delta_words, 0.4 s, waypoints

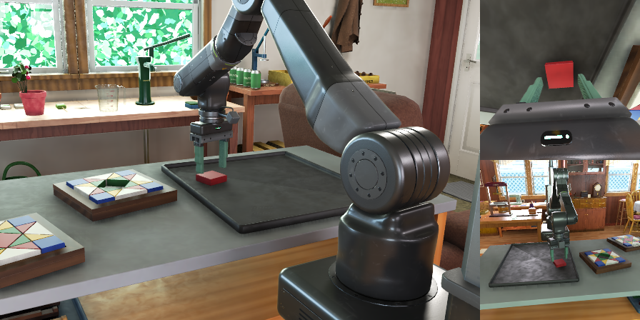R -67 367 1274, 0 100 0, -70 0 -71, 71. Base. Camera 1278, 1 26 96, 100 -2 0

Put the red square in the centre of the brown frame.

R left 1 down 16 tipaway 0
